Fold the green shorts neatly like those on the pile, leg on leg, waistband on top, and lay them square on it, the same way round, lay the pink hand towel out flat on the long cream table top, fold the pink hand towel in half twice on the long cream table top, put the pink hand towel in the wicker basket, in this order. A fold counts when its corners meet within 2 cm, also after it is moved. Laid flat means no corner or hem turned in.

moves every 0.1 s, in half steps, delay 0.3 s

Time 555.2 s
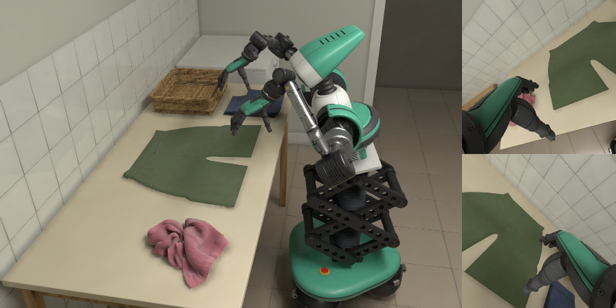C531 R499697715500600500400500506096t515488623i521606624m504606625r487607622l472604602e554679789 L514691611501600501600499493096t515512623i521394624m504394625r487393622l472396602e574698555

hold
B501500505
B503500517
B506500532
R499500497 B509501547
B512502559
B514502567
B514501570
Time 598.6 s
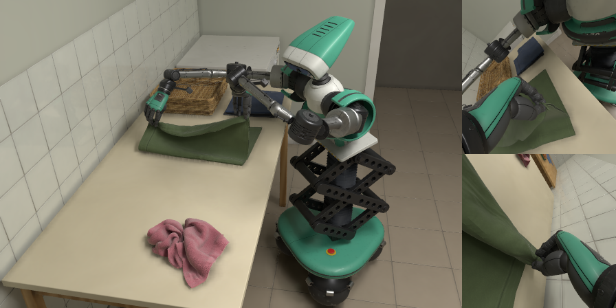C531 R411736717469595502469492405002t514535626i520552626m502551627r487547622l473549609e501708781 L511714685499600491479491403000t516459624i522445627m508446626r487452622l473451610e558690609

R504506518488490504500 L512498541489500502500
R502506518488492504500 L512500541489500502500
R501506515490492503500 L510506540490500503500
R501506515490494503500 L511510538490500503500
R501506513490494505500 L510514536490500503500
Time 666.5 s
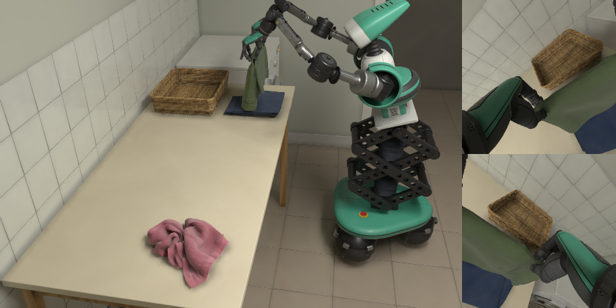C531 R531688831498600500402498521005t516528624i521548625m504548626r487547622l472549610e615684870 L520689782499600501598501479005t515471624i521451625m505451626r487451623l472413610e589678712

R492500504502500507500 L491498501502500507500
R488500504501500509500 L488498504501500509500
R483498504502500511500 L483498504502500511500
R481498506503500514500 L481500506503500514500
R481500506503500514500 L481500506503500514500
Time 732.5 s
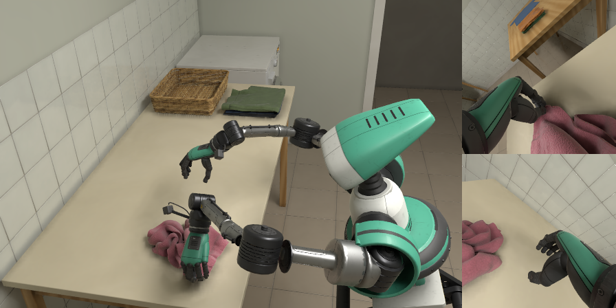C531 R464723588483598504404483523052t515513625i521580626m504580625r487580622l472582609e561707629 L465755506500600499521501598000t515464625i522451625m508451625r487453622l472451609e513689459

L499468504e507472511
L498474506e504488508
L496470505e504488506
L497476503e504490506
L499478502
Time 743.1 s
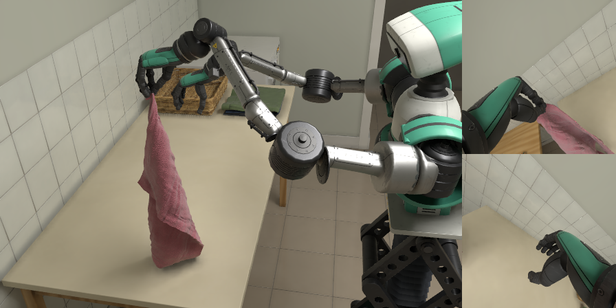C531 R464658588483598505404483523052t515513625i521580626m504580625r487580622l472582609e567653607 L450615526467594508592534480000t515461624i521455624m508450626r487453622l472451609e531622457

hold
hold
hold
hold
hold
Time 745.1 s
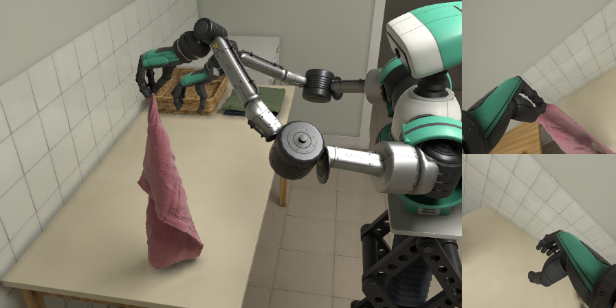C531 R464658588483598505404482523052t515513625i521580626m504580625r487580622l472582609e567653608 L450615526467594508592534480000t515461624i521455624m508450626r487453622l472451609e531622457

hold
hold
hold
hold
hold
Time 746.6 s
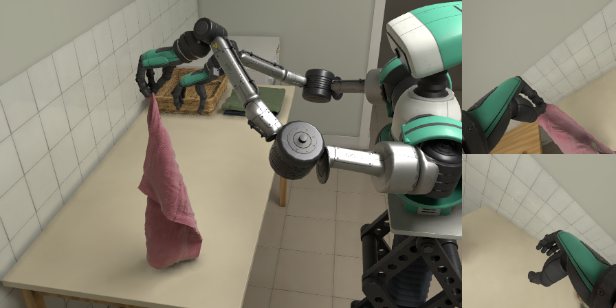C531 R464658588483598505404482523052t515513625i521580626m504580625r487580622l472582609e567653608 L450615526467594508592534480000t515461624i521455624m508450626r487453622l472451609e531622457

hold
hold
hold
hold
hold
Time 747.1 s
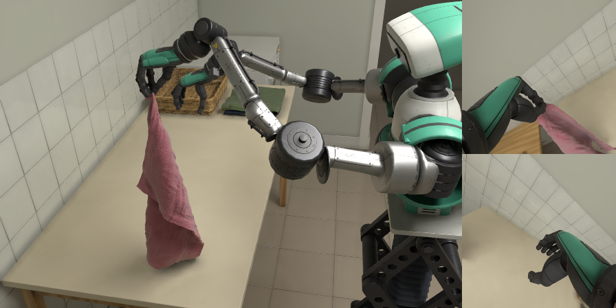C531 R464658588483598505404482523052t515513625i521580626m504580625r487580622l472582609e567653608 L450615526467594508592534480000t515461624i521455624m508450626r487453622l472451609e531622457

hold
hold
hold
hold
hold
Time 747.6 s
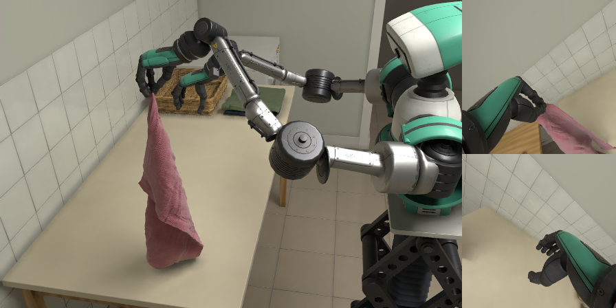C531 R464658588483598505404482523052t515513625i521580626m504580625r487580622l472582609e567653608 L450615526467594508592534480000t515461624i521455624m508450626r487453622l472451609e531622457

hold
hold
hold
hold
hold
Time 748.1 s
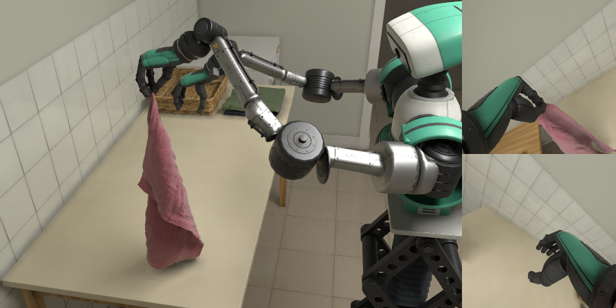C531 R464658588483598505404482523052t515513625i521580626m504580625r487580622l472582609e567653608 L450615526467594508592534480000t515461624i521455624m508450626r487453622l472451609e531622457

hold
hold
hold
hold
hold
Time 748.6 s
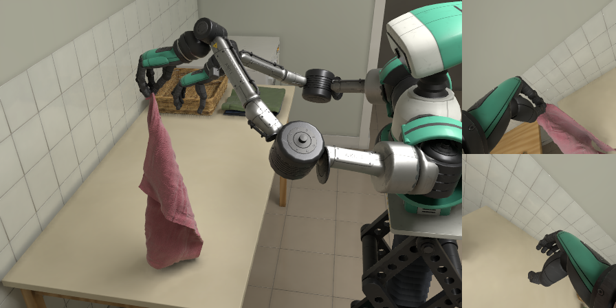C531 R464658588483598505404482523052t515513625i521580626m504580625r487580622l472582609e567653608 L450615526467594508592534480000t515461624i521455624m508450626r487453622l472451609e531622457

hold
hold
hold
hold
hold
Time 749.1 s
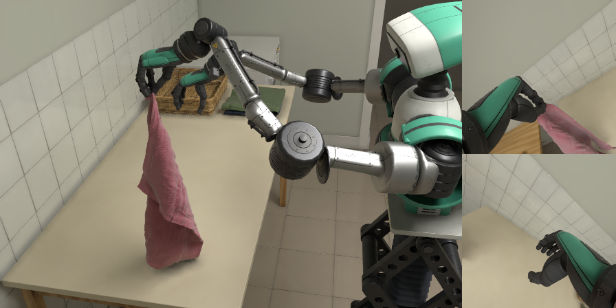C531 R464658588483598505404482523052t515513625i521580626m504580625r487580622l472582609e567653608 L450615526467594508592534480000t515461624i521455624m508450626r487453622l472451609e531622457

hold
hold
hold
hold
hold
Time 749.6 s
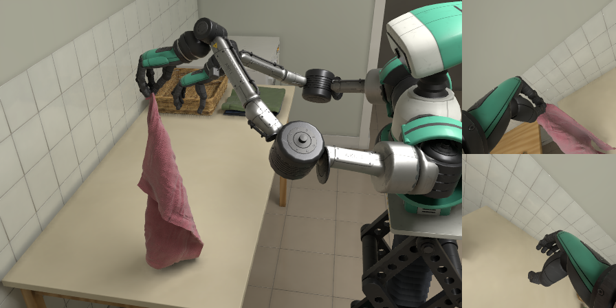C531 R464658588483598505404482523052t515513625i521580626m504580625r487580622l472582609e567653608 L450615526467594508592534480000t515461624i521455624m508450626r487453622l472451609e531622457

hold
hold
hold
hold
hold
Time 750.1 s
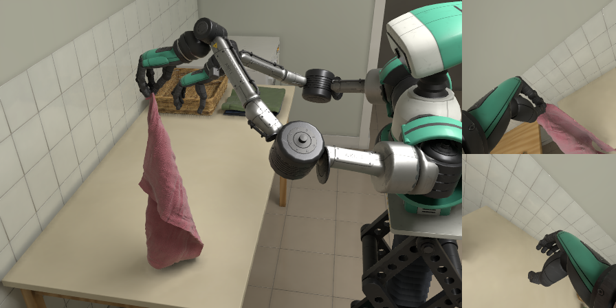C531 R464658588483598505404482523052t515513625i521580626m504580625r487580622l472582609e567653608 L450615526467594508592534480000t515461624i521455624m508450626r487453622l472451609e531622457

L503498499
L503498497 B501499500
L504498495 B502498500
L504500495 B503497500
L507500494 B504497500
L508500490 B505496500
L509498488 B505495500
L509498486 B506494500
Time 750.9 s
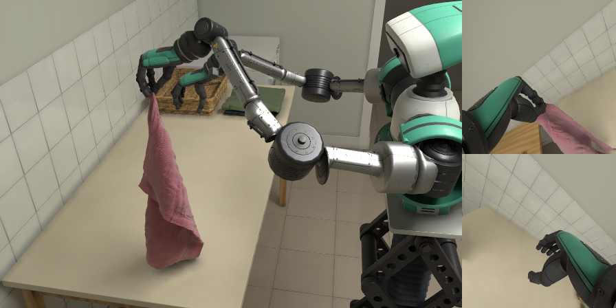C531 R464658589483598505404482523052t515513625i521580626m504580625r487580622l472582609e567653608 L451615526467594508592534480000t515461624i521455624m508450626r487453622l472451609e530623457

L512498485 B507494500
L513498483 B508493500
L513500483 B508492500
L515498482 B509491500
L518498481 B509491500
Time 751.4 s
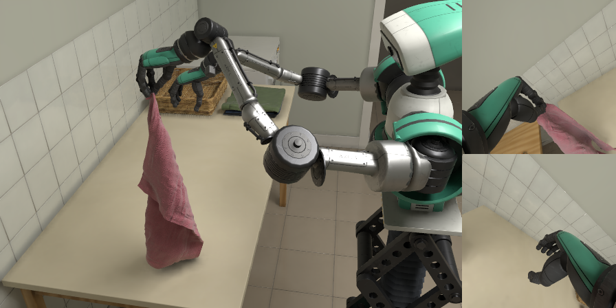C531 R461658593483598505404482523052t515513625i521580626m504580625r487580622l472582609e563653613 L451615526467594508592534480000t515461624i521455624m508450626r487453622l472451609e527624456

L517498477 B510491500
L517500477 B511490500
L518498475 B511490500
L518500475 B511489500
L520498475 B512489500
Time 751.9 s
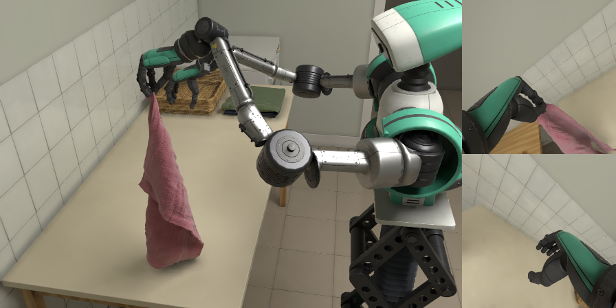C531 R457658598483598504404482523052t515513625i521580626m504580625r487580622l472582609e560653617 L451615526467594508592534480000t515461624i521455624m508450626r487453622l472451609e525626455

L521498474 B512489500
L520498475 B512489500
L521500474 B512488501
L521498472 B513488501
L521498474e511502472 B513488500
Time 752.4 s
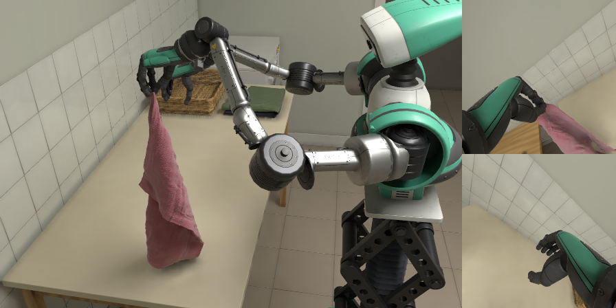C531 R452658605483598504404482523052t515513625i521580626m504580625r487580622l472582609e555653624 L451615526467594508592534480000t515461624i521455624m508450626r487453622l472451609e521628455

L521498474e511502472 B513489500
L521500474e511504472 B512489500
L521498474e512502473 B512489500
L521498474 B512489500
L520498475 B511489500
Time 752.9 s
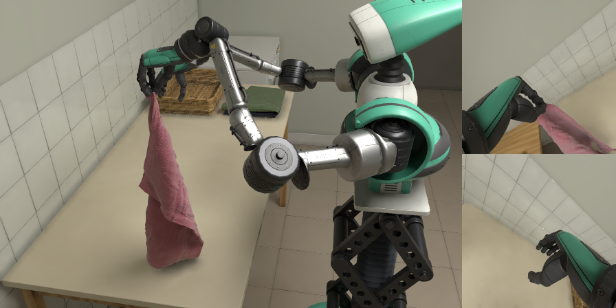C531 R447658613483598504404482523052t515513625i521580626m504580625r487580622l472582609e550653632 L451615526467594508592534481000t515461624i521455624m508450626r487453622l472451609e518629455

L517500477 B511489500
L517498477 B511490500
L517498477 B510490500
L517500478 B509491500
L517498478 B509492500
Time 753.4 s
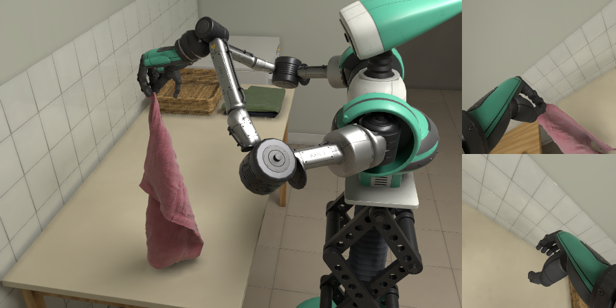C531 R442658620483598504404482523052t515513625i521580626m504580625r487580622l472582609e545653639 L451615527467594508592534481000t515461624i521455624m508450626r487453622l472451609e516630456

L516496480 B509492500
L513498482 B508492500
L511500487 B507493500
L511498487 B506495500
L511498487 B506495500
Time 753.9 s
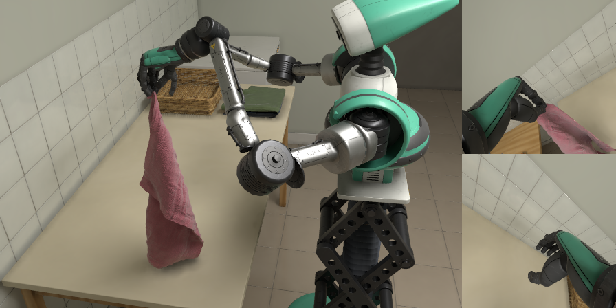C531 R438658626483598505404482523052t515513625i521580626m504580625r487580622l472582609e540653646 L451615527467594508592534480000t515461624i521455624m508450626r487453622l472451609e515632456

L509498486 B505496500
L506498489 B504496500
L504498495
L505500498 B502498500
L505500498
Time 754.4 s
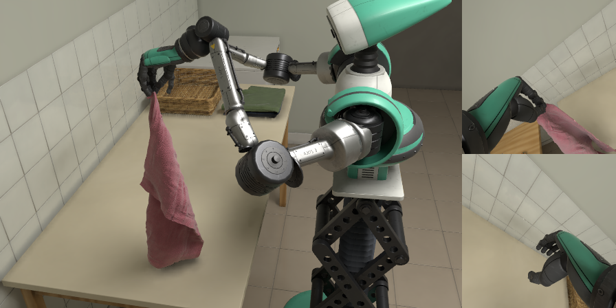C531 R435658629483598504404482523052t515513625i521580626m504580625r487580622l472582609e538653649 L451615527467594508592534481000t515461624i521455624m508450626r487453622l472451609e515632457

hold
L501498498
hold
hold
hold
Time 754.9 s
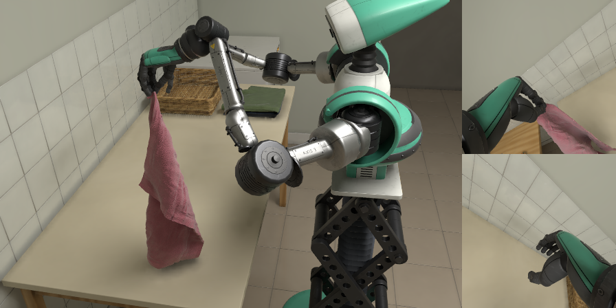C531 R435658630483598504404482523052t515513625i521580626m504580625r487580622l472582609e538653650 L451615527467594508592534480000t515461624i521455624m508450626r487453622l472451609e515632457

hold
hold
hold
hold
hold
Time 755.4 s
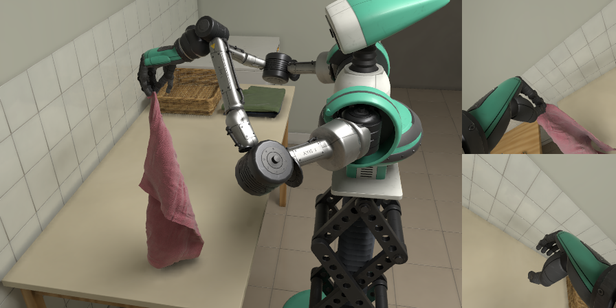C531 R435658630483598505404482523052t515513625i521580626m504580625r487580622l472582609e538653650 L451615527467594508592534480000t515461624i521455624m508450626r487453622l472451609e515632457

hold
hold
hold
hold
hold
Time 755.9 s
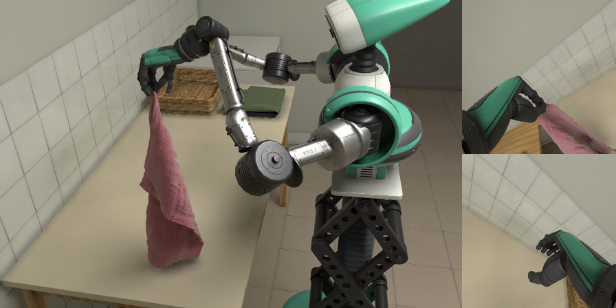C531 R435658630483598505404482523052t515513625i521580626m504580625r487580622l472582609e538653650 L451615527467594508592534480000t515461624i521455624m508450626r487453622l472451609e515632457

hold
hold
hold
hold
hold
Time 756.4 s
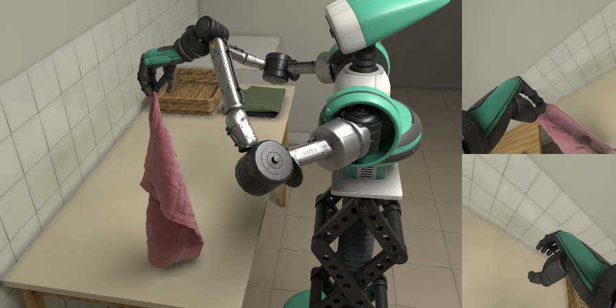C531 R435658630483598505404482523052t515513625i521580626m504580625r487580622l472582609e538653650 L451615527467594508592534480000t515461624i521455624m508450626r487453622l472451609e515632457

R506506496496500500500t500498500i500502500m500502500r500503500l500503500
R510514491491500501500i500503500
R515524484487498501500m500502500
R519534479482498502500
R524544475478498502500
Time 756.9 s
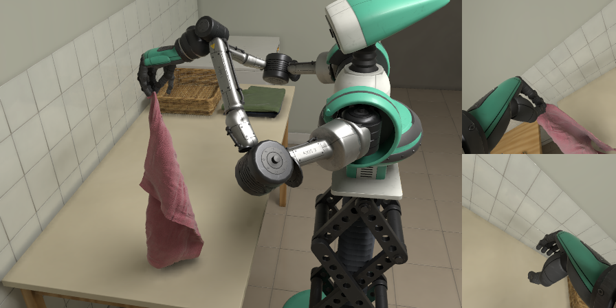C531 R436659629483598502404483523054t514512625i521581626m504581625r487582622l472584609e538654650 L451615527467594508592534480000t515461624i521455624m508450626r487453622l472451609e515632457

R528548472473498503500
R529550468471498502500
R527548467471498502500
R526548465471498504500
R525548467471498504500
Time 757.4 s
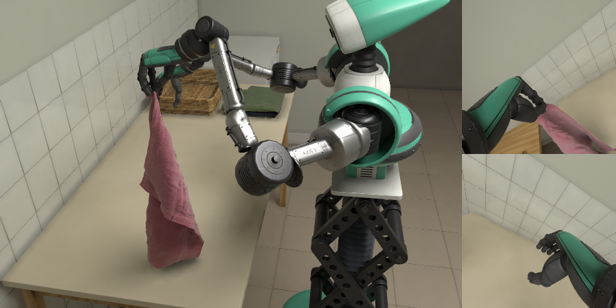C531 R441669622480597483404485525056t514511625i521583626m504583625r487583622l472585609e544663653 L451615527467594508592534480000t515461624i521455624m508450626r487453622l472451609e515632457

R525548469471498502500
R523548466471498502500
R522546465471498504500
R522544465471498504500
R521544467471498502500
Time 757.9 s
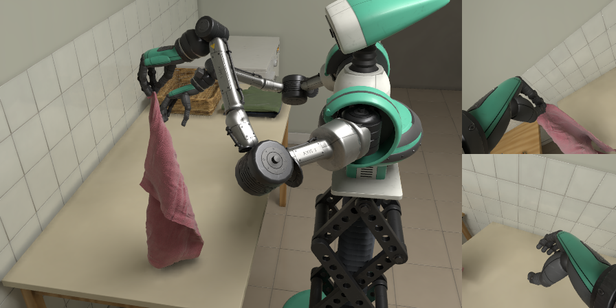C531 R448682612478588458404489527056t514511625i521583626m504583625r487583622l472585609e554676654 L451615527467594508592534480000t515461624i521455624m508450626r487453622l472451609e515632457

R520544465471498502500
R519546462471496504500e535530492
R520548458471496504500
R520550458471498504500
R519550454471496504500
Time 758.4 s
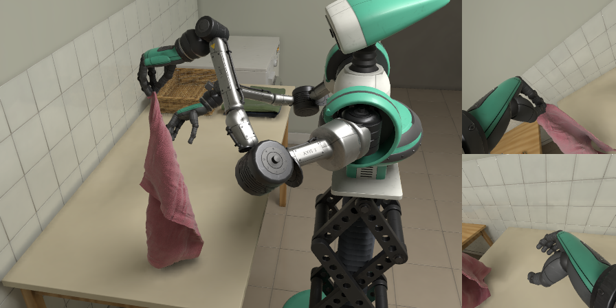C531 R454695600477570433404493527056t514511625i521583626m504583625r487583622l472585609e566688652 L451615527467594508592534480000t515461624i521455624m508450626r487453622l472451609e515632457

R518548453473496505500
R518546451473496503500
R516548451471496502500
R515546450471496504500
R514544452471498504500
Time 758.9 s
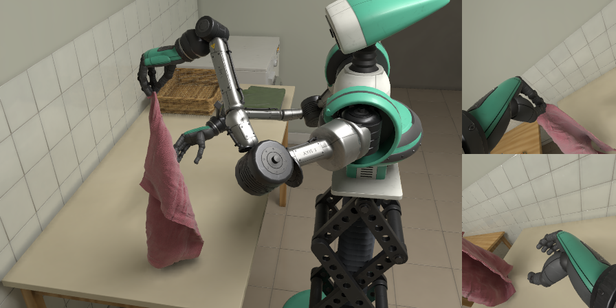C531 R458708587477550416403497525056t514511625i521583626m504583625r487583622l472585609e574696646 L451615527467594508592534480000t515461624i521455624m508450626r487453622l472451609e515632457

R511542453473498505500
R509536459477498504500
R507528464480498503500
R506520472484498503500
R503514480489498502500
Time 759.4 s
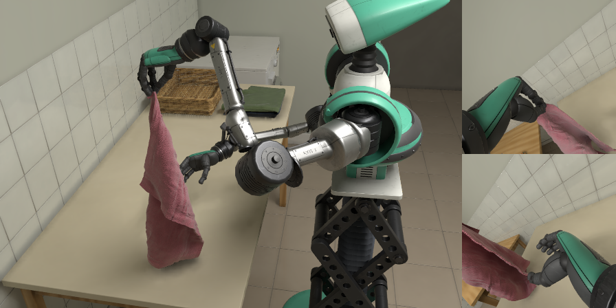C531 R461718575478528406403499523056t514511625i521583626m504583625r487583622l472585609e577701638 L451615527467594508592534480000t515461624i521455624m508450626r487453622l472451609e515632457

R502506490
hold
hold
hold
hold
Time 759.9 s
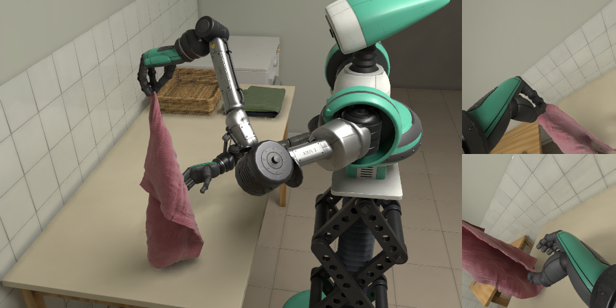C531 R462721569479517404402500521056t514511625i521583626m504583625r487583622l472585609e578705628 L451615527467594508592534480000t515461624i521455624m508450626r487453622l472451609e515632457

R499502497t501503500i500498500m500497500r500497500l500497500
R497508497t501505500m500499500l500496500
R494512493t501517498i500492499m500496499r500497500l500497500
R493512489501500498500t500501500i500499500m500499500
R492516486503500499500i500499500m500499500
R490520486i500502500
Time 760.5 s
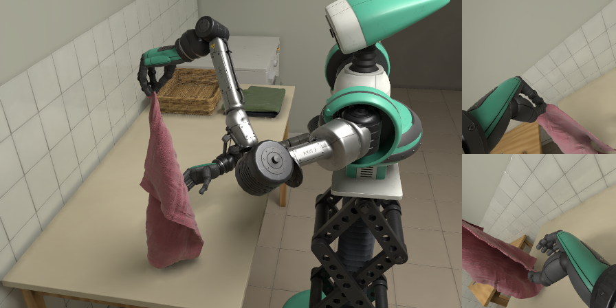C531 R462723569479517404402500521051t515515625i521581626m504581625r487581622l472582609e578705627 L451615527467594508592534480000t515461624i521455624m508450626r487453622l472451609e515632457

R489522483
R489522483
R490520481503500499500t500499500
R490518481
R490518481503500499500
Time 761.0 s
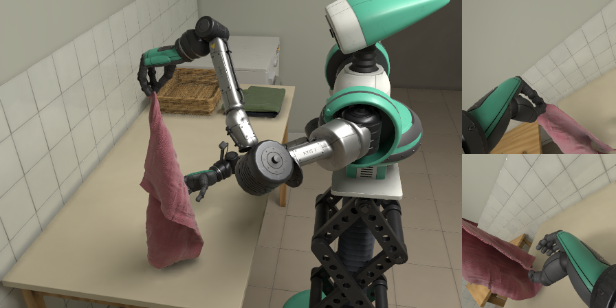C531 R459728564479518404402500521050t515515625i521579625m504580625r487580622l472582609e575706623 L451615527467594508592534480000t515461624i521455624m508450626r487453622l472451609e515632457

R491518479
R491516478
R492516476502500501500
R493514474
R495512474503500499500
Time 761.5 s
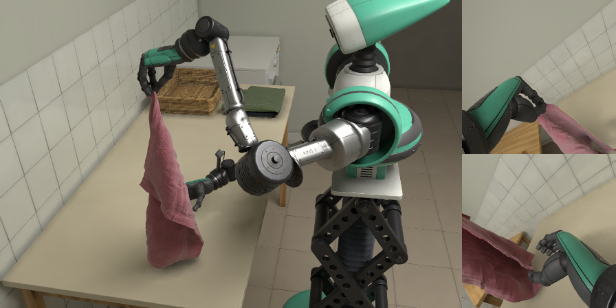C531 R456733559480520404402500521050t515514625i521579625m504580625r487580622l472582609e571705617 L451615527467594508592534480000t515461624i521455624m508450626r487453622l472451609e515632457

R495510473
R495510473e485494488
R493510472e484492492
R493510474e482492491
R495508473e483492489
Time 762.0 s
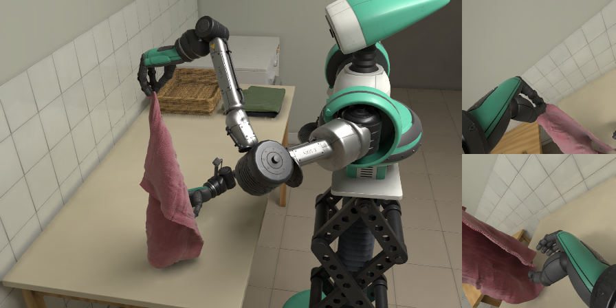C531 R455737552480521404402500521050t515514625i521579625m504580625r487580622l472582609e567704611 L451615527467594508592534480000t515461624i521455624m508450626r487453622l472451609e515632457

R495506473e485490490
R495506473e483490489
R495506473e483490487
R495504474e486492486
R495500479e489494489
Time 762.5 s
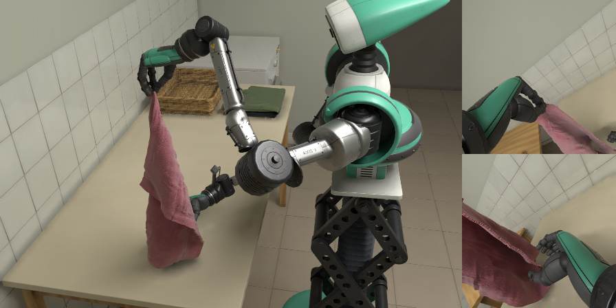C531 R453739545480521404402500521050t515514625i521579625m504580625r487580622l472582609e562702608 L451615527467594508592534480000t515461624i521455624m508450626r487453622l472451609e515632457

R497500484e492496493
R498500489e493496495
Re496496499
hold
hold
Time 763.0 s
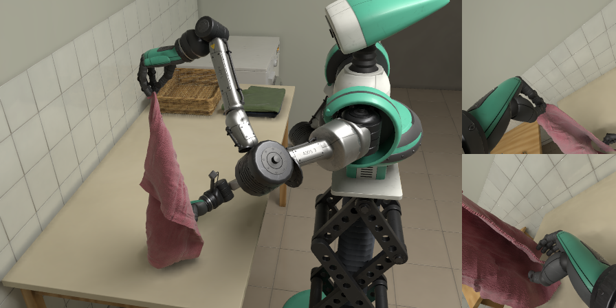C531 R452740539480521404402500521050t515514625i521579625m504580625r487580622l472582609e559700605 L451615527467594508592534480000t515461624i521455624m508450626r487453622l472451609e515632457

hold
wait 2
Rt500505500i500495500m500495500r500495500l500495500
hold
Rt500505500i500495500m500495500r500495500l500495500
Rt500504500i500495500m500495500r500495500l500495500
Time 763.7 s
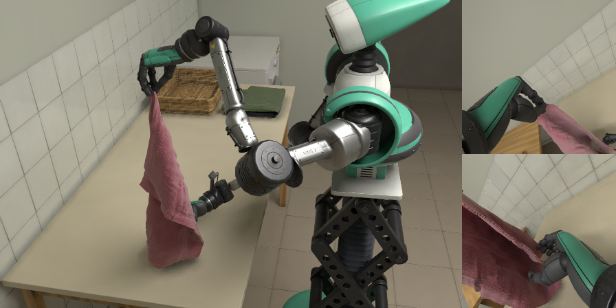C531 R452740538480521404402500521050t515515625i521579625m504580625r487580622l472582609e558699605 L451615527467594508592534480000t515461624i521455624m508450626r487453622l472451609e515632457

Rt500504500i500495500m500495500r500494500l500495500
Rt500505500i500495500m500495500r500495500l500495500
Rt500505500i500495500m500495500r500494500l500495500
Rt500505500i500495500m500495500r500494500l500495500
Rt500505500i500495500m500495500r500494500l500495500
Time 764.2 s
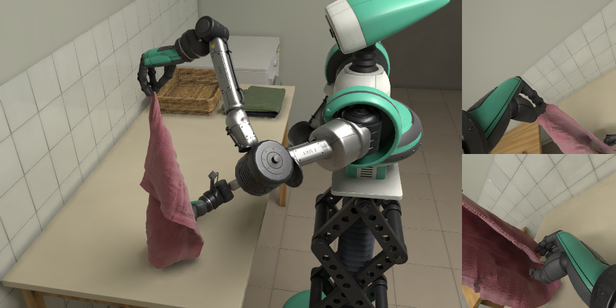C531 R452740538480521404402500521034t515522625i521571625m504571625r487571622l472573609e558699605 L451615527467594508592534480000t515461624i521455624m508450626r487453622l472451609e515632457

Rt500505500i500495500m500495500r500494500l500495500
Rt500505500i500495500m500495500r500494500l500495500
Rt500505500i500495500m500495500r500494500l500495500
Rt500505500i500495500m500495500r500494500l500495500
Rt500506500i500495500m500495500r500494500l500495500
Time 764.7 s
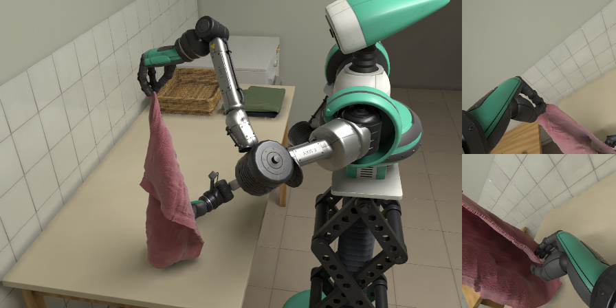C531 R452740538480521404402500521019t515529625i521563625m504563625r487562622l472565609e558699605 L451615527467594508592534480000t515461624i521455624m508450626r487453622l472451609e515632457

Rt500506500i500495500m500495500r500494500l501494500
Rt500506500i500495500m500495500r500494500l501494500
Rt500506500i500494500m500495500r500494499l500494500
Rt500507500i500494500m500495500l500495500
Rt500508499i500492498m500494499l500495500
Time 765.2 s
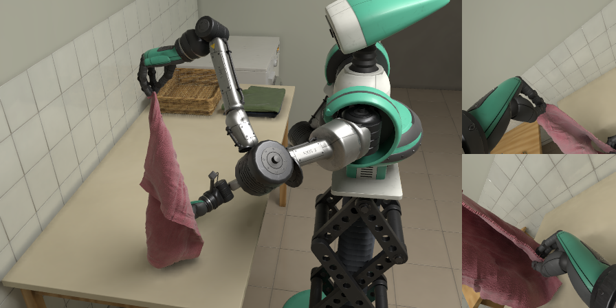C531 R452740538480521404402500521003t515537625i521556626m504555625r487552622l472556609e558699605 L451615527467594508592534480000t515461624i521455624m508450626r487453622l472451609e515632457

Rt500505498i500494498m500495499r500499500
Rt501522492i499487495m501493496
Rt504538483i497481492m501489494
Rt506549473i496476488m501487492
hold
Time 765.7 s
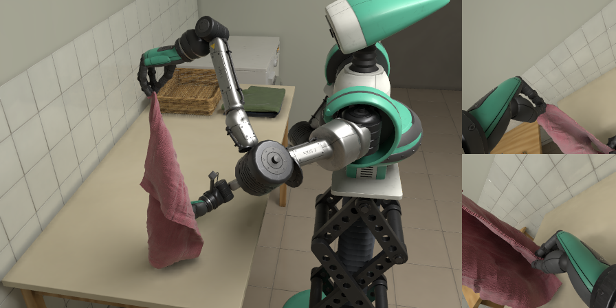C531 R452740538480521404402500521001t515536626i522551626m504552627r487547621l472549609e558699605 L451615527467594508592534480000t515461624i521455624m508450626r487453622l472451609e515632457

Ri495475487
hold
hold
hold
hold
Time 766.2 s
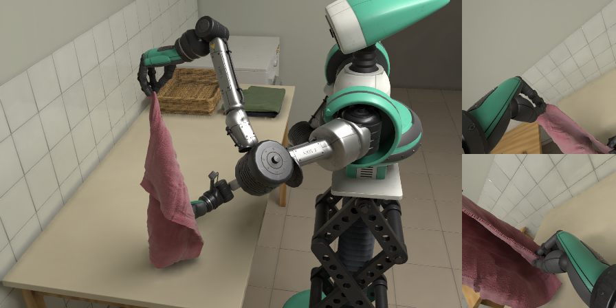C531 R452740538480521404402500521000t516540626i522552626m502551626r487547621l472549609e558699605 L451615527467594508592534480000t515461624i521455624m508450626r487453622l472451609e515632457

hold
hold
hold
hold
hold
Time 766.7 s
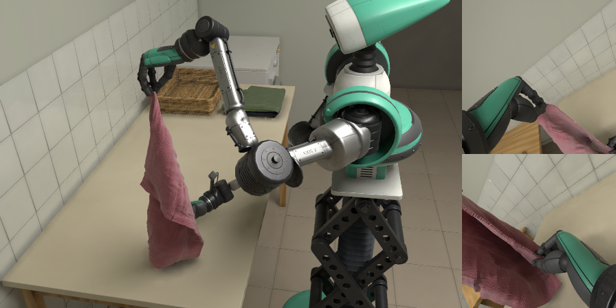C531 R452740538480521404402500521000t516540626i522552626m502551626r487547621l472549609e558699605 L451615527467594508592534480000t515461624i521455624m508450626r487453622l472451609e515632457

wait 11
Re504502489
Re508502479
Re508502478
R501496503
R501490509502500501500 L500500500
